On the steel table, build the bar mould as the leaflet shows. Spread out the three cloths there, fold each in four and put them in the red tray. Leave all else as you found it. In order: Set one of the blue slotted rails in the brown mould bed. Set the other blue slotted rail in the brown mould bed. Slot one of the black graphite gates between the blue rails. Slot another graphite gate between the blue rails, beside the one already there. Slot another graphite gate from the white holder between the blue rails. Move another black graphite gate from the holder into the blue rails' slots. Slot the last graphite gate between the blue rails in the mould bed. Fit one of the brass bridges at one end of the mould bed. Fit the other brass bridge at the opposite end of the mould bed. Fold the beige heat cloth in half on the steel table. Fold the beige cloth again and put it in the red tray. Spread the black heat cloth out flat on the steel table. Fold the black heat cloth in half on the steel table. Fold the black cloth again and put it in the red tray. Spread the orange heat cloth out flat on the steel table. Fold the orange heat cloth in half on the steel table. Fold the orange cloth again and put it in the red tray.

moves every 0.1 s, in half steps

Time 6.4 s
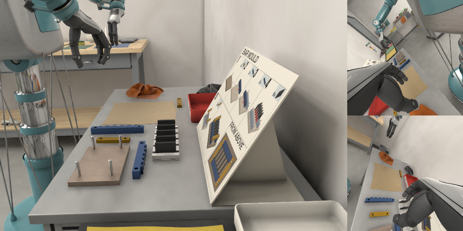C519 R438528454500600500563500578050t515514624i521580625m504580625e357464423 L430528582500600500494500600055t515488624i521418626m504418625e396476668

R500502500
hold
hold
hold
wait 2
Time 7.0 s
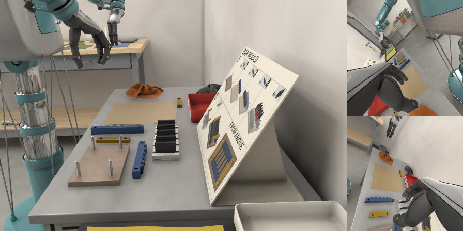C519 R438528454500600500563500578050t515514624i521580625m504580625e357464423 L430528582500600500494500600055t515488624i521418626m504418625e396477668

B501495500
B502487500
B504478500
B506468500
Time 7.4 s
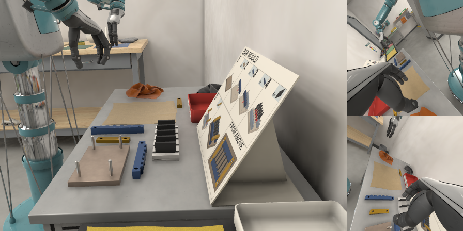C519 R439528450500600500563500578050t515514624i521580625m504580625e358464418 L431528577500600499494501600055t515488624i521418626m504418625e397477663

R501502496 B507460500
B508453500
B510447499
B511442499
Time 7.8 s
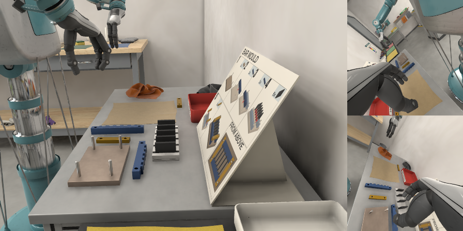C519 R443528429500600500563500578050t515514624i521580625m504580625e362464398 L435528557500600499494501600055t515488624i521418626m504418625e401477643

B511438500
B512435500
B512433499
B512433499
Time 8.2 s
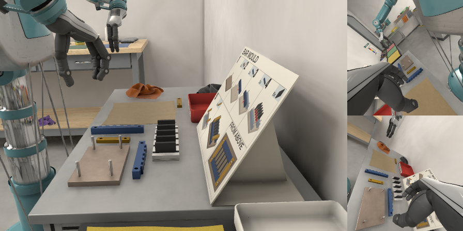C519 R449528400500600500563500578050t515514624i521580625m504580625e367464370 L441528528500600500494500600055t515488624i521418626m504418625e407477614

B512435500
B512437500
B511441500
B509446500
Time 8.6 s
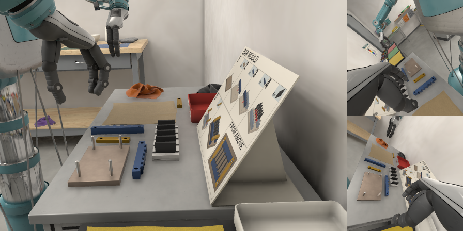C519 R455528372500600501563500578050t515514624i521580625m504580625e373464342 L447528500500600500494500600055t515488624i521418626m504418625e413477586

B508452500
B508458499
B507466499
B505475500
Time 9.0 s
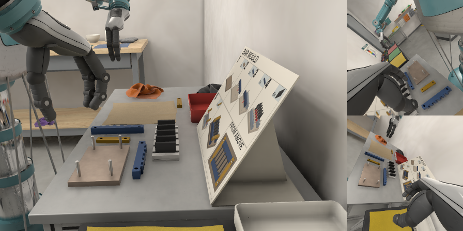C519 R458528353500600501563499578050t515514624i521580625m504580625e377464323 L451528480500600500495500600055t515488624i521418626m504418625e417477567

B503484500
B501492500
hold
hold
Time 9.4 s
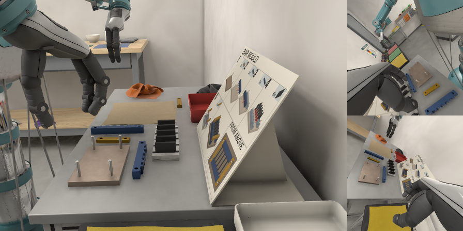C519 R459528349500600501563500578050t515514624i521580625m504580625e378464318 L451528476500600500495500600055t515488624i521418626m504418625e418477563

hold
hold
hold
R500502500 L500502500
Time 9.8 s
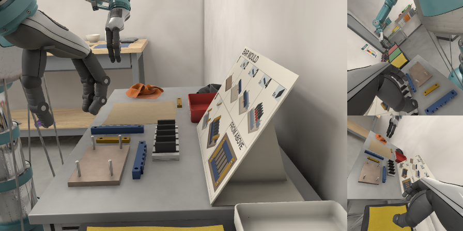C519 R459528349500600500563500578050t515514624i521580625m504580625e378464318 L451528476500600500495500600055t515488624i521418626m504418625e418477563

R500512500e499522502 L500512500e498522499
R500526500e497546503 L500526500e495546497
R500542500e497562505 L500540500e495562497
R502550499e498570507 L502550499e495566497
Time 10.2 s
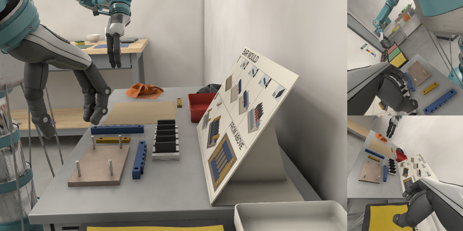C519 R459533349500600500563500578050t515514624i521580625m504580625e377472319 L451533476500600500495500600055t515488624i521418626m504418625e417485562

R501556502e498574509 L500556500e495566495
R500548500e498562507 L500548500e497558497
R500540500e499554504 L500540500e501550498
R500538500e499552504 L500538500e502548499
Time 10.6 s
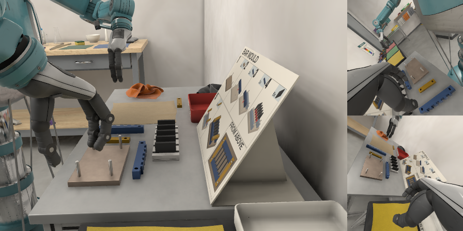C519 R459543349500600500563500578050t515514624i521580625m504580625e376486320 L452543476500600500495500600055t515488624i521418626m504418625e416498562

R500540500e499554504 L500540500e502550499
R500542500e499556504 L500542500e502552499
R500542500e500560506 L500542500e502554499
R500542500e500562506 L500542500e502554499
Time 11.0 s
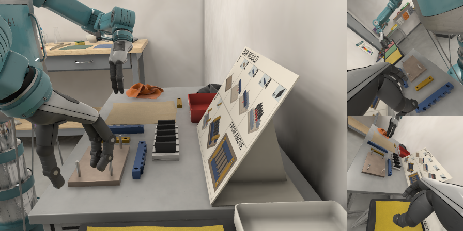C519 R459552349500600500563500578050t515514624i521580625m504580625e376498321 L452552476500600500495500600055t515488624i521418626m504418625e416509562

R500540500e498564509 L500540500e502554499
R500534500e498562509 L500534500e504550499
R500518500e500548506 L500520500e504538499
Re499526504 Le502520499
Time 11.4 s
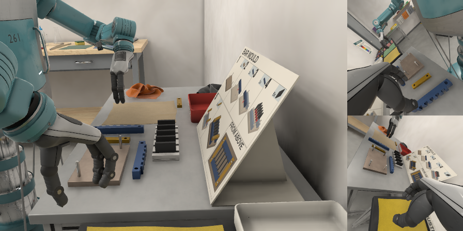C519 R459559349500600500563500578050t515514624i521580625m504580625e375510323 L452559476500600500495500600055t515488624i521418626m504418625e417519562

hold
hold
hold
hold
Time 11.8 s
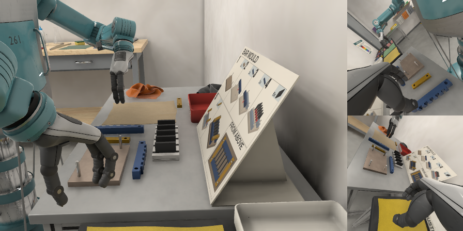C519 R459559349500600500563500578050t515514624i521580625m504580625e376511323 L452559476500600500495500600055t515488624i521418626m504418625e417520562

L498506501t500498500i500502500m500502500
L496514501500502500500t500495500i500505500m500505500
L492528502m500505500
L488540503500504500500t500496500i500502500m500501500
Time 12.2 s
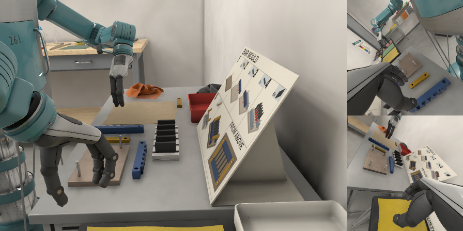C519 R459559349500600500563500578050t515514624i521580625m504580625e376511323 L450563477500600500496500600046t515484624i521423626m504422625e416521562

L486552504500504500500t500489498i500507499m500504499
L487556506500506500500t500499500i500502500m500501500
L487556506i500499500
L486552504500504500500i500497500
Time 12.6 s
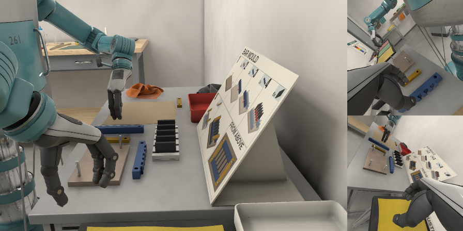C519 R459559349500600500563500578050t515514624i521580625m504580625e376511323 L448575478500600500499500600042t515481624i521424625m504424625e412524562

L490546503
L494540502500502500500
L498536501
L500532500
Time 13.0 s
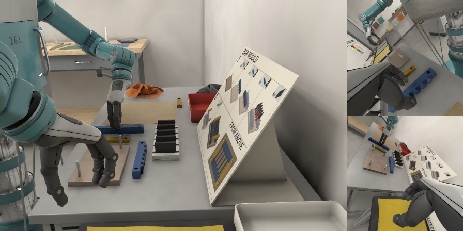C519 R459559349500600500563500578050t515514624i521580625m504580625e376511323 L447583478500600500500500600044t515482624i521423625m504424625e410527561

L500528500
L500524500
L500516500
L500510500
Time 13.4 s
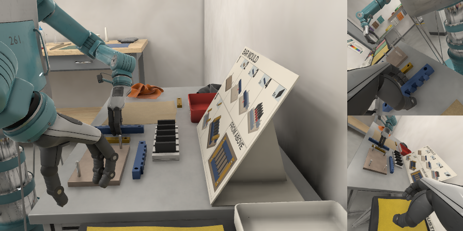C519 R459559349500600500563500578050t515514624i521580625m504580625e376511323 L447587478500600500500500600044t515482624i521423625m504424625e409529560

hold
L500504500
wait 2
L500500500t500497500i500502500m500503500
L500498500t500491500i500508500m500508500
L500496500500500500500t500487500i500512500m500512500
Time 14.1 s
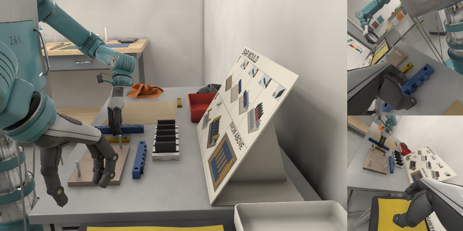C519 R459559349500600500563500578050t515514624i521580625m504580625e376511323 L447587478500600500501500600039t515480624i521426625m504427625e409529560

Lt500488500i500511500m500512500
Lt500489500i500511500m500511500
Lt501490497i500506498m500503498
Lt502480492i499512495m500505496
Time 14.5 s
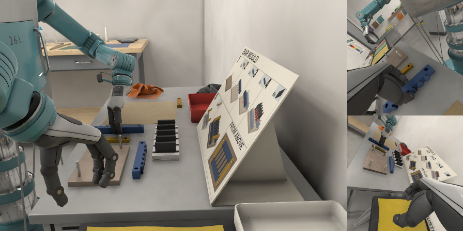C519 R459559349500600500563500578050t515514624i521580625m504580625e376511323 L447587478500600500501500600018t515470625i521437626m504437626e409528560

Lt503473487i499515493m500507495
Lt503474489i499516494
Lt503475489m500508497
L500498500t503474489i499518493m500510497
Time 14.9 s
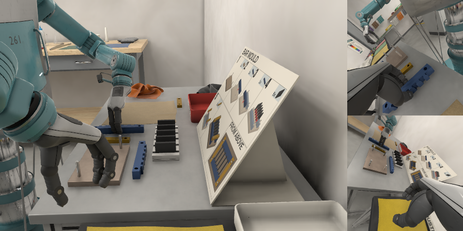C519 R459559349500600500563500578050t515514624i521580625m504580625e376511323 L447587478500600500501500600014t515466623i521437624m504437624e409529560

Lt503473489i500519493m501511497
Li500519493
hold
hold
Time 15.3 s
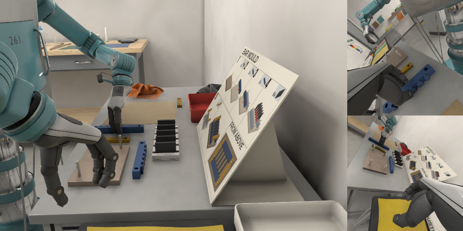C519 R459559349500600500563500578050t515514624i521580625m504580625e376511323 L447587478500600500500500600013t516466623i522439625m505438625e409528560

L500492500t502475489i498517494m500509496
L500484500
L501468498t502476490i499516494
L499454498t502477490m500508496
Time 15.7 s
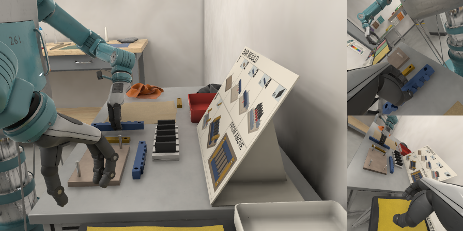C519 R459559349500600500563500578050t515514624i521580625m504580625e376511323 L447583478500600500500500600013t516466623i521438625m504438625e410528561

L500442500t502478491i500515494
L499440498
L502446493500494500500
L503456487500490500500
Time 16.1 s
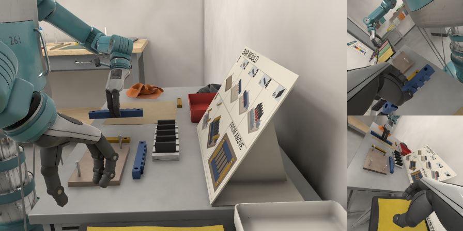C519 R459559349500600500563500578050t515514624i521580625m504580625e376511323 L447572477500600500498500600013t516466623i521438625m504438625e412524562

L502470479500482500500
L505484472500476500500
L506492467500470500500
L507494465500468500500
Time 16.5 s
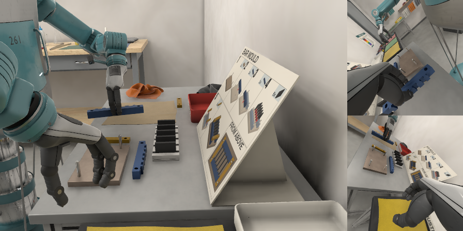C519 R459559349500600500563500578050t515514624i521580625m504580625e376511323 L448569471500600500480500598013t516466623i521438625m504438625e413526559

L505496464500468500500
L506496463500468500500
L506498463500468500500
L506496463499468498500
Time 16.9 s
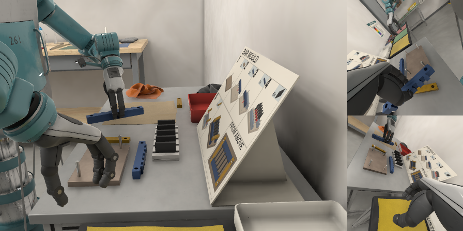C519 R459559349500600500563500578050t515514624i521580625m504580625e376511323 L449569463500600500457500590013t516466623i521438625m504438625e414532552

L506494463499468498500
L505496464500468500500
L506496463500468500500
L506496463500468500500
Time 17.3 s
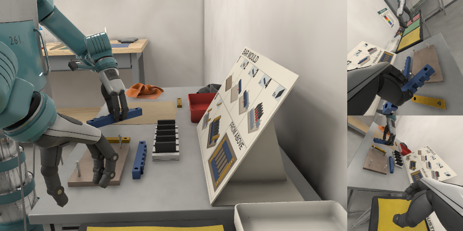C519 R459559349500600500563500578050t515514624i521580625m504580625e376511323 L451569456500600500437500578013t516466623i521438625m504438625e414538543

L505496464500468500500
L505496464500468500500
L505496464499468498500
L506496463499468498500
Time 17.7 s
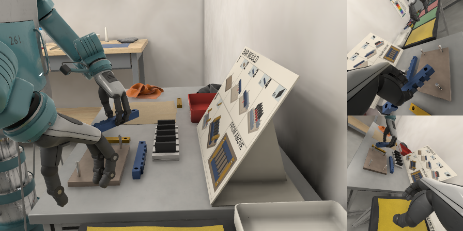C519 R459559349500600500563500578050t515514624i521580625m504580625e376511323 L452569448500600500421500561013t516466623i521438625m504438625e414543531

L506496463500470500500
L506496463500470500500
L505496464500468500500
L505496464500468500500
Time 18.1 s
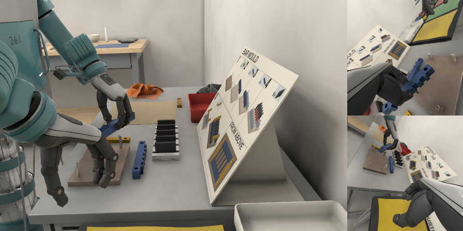C519 R459559349500600500563500578050t515514624i521580625m504580625e376511323 L453569440499600500409499541013t516466623i521438625m504438625e413546518

L506496463500468500500
L506496463499468498500e502496439
L505496464501468498500e512488445
L505494464502470499500e519482449
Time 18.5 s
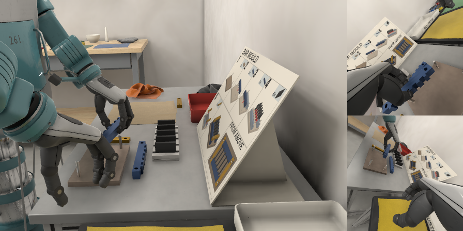C519 R459559349500600500563500578050t515514624i521580625m504580625e376511323 L455568432500600500402500518013t516466623i521438625m504438625e413545506

L507496465500472500500e522480452
L506500467500476500500e520478459
L502504470500482500500e516482467
L501506473500490500500e512486474
